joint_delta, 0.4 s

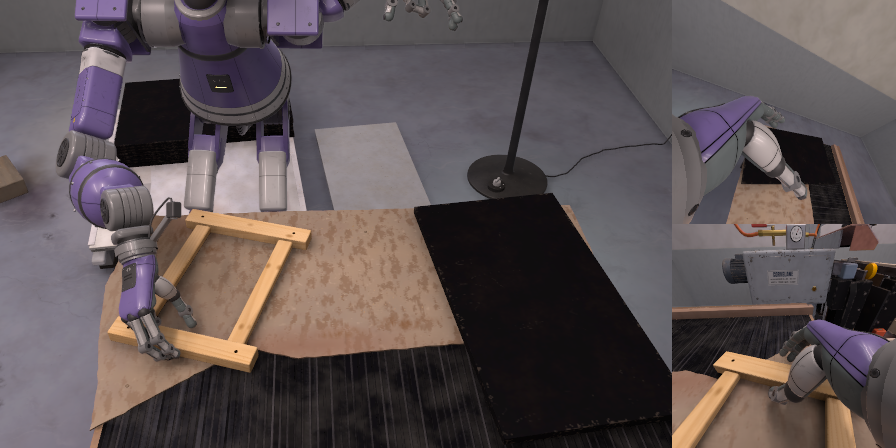R joints 84 7 -41 73 22 -58 65, 713 38 28, 19 54 -82, 97 -24 7, 53, tips 15 14 124, 23 83 125, 6 82 125, -10 40 66. L joints 68 125 9 133 88 -99 163, 366 414 408, 82 16 -55, 31 -93 20, 96, tips 15 12 123, 24 -105 124, 6 -106 125, -10 -40 66. Torso joints 318. Camera 1378 307 839, -76 -2 -65, -3 100 0

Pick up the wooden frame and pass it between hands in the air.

R492499499492496514498502t500498500i500500500m500500500r500500501 Lt500500500i500500500m500500500r500500500
